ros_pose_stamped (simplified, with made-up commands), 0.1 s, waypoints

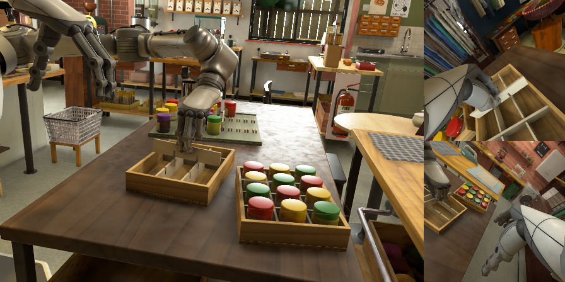R 616 -293 253, 0 0 -100, 100 0 0, 104, tips 9 -10 133, 25 112 135, 6 113 135, -11 113 131. L 737 -23 79, -5 -9 -99, 13 99 -10, 0, tips 17 -43 134, 25 -58 135, 6 -58 135, -12 -47 60. Base. Camera 938 -800 365, -17 93 -32, 98 20 6
right_pose: {position: {x: 0.6165, y: -0.2930, z: 0.2530}, orientation: {x: -0.707, y: -0.707, z: 0.000, w: 0.001}}
right_gripper: {position: 0.1037}
right_thumb: {thumb_x: 0.0088, thumb_y: -0.0100, thumb_z: 0.1331}
right_index: {index_x: 0.0249, index_y: 0.1123, index_z: 0.1349}
right_middle: {middle_x: 0.0065, middle_y: 0.1127, middle_z: 0.1353}
right_ring: {ring_x: -0.0114, ring_y: 0.1131, ring_z: 0.1313}
left_pose: {position: {x: 0.7370, y: -0.0232, z: 0.0793}, orientation: {x: -0.064, y: -0.997, z: 0.048, w: 0.023}}
left_gripper: {position: 0.0000}
left_thumb: {thumb_x: 0.0173, thumb_y: -0.0432, thumb_z: 0.1342}
left_index: {index_x: 0.0251, index_y: -0.0582, index_z: 0.1352}
left_middle: {middle_x: 0.0058, middle_y: -0.0577, middle_z: 0.1347}
left_ring: {ring_x: -0.0115, ring_y: -0.0468, ring_z: 0.0602}
base: {forward: 0.0000, left: 0.0000, turn_left: 0.000}

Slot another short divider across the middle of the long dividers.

right_pose: {position: {x: 0.6160, y: -0.2922, z: 0.2534}, orientation: {x: -0.707, y: -0.707, z: 0.000, w: 0.001}}
right_thumb: {thumb_x: 0.0088, thumb_y: -0.0099, thumb_z: 0.1331}
right_index: {index_x: 0.0249, index_y: 0.1122, index_z: 0.1349}
right_middle: {middle_x: 0.0065, middle_y: 0.1127, middle_z: 0.1354}
right_ring: {ring_x: -0.0114, ring_y: 0.1130, ring_z: 0.1314}
left_pose: {position: {x: 0.7371, y: -0.0234, z: 0.0755}, orientation: {x: -0.065, y: -0.997, z: 0.048, w: 0.012}}
left_thumb: {thumb_x: 0.0153, thumb_y: -0.0642, thumb_z: 0.1252}
left_index: {index_x: 0.0230, index_y: -0.0473, index_z: 0.1314}
left_middle: {middle_x: 0.0054, middle_y: -0.0486, middle_z: 0.1297}
left_ring: {ring_x: -0.0111, ring_y: -0.0463, ring_z: 0.0601}
base: {forward: -0.0001, left: -0.0001, turn_left: -0.001}
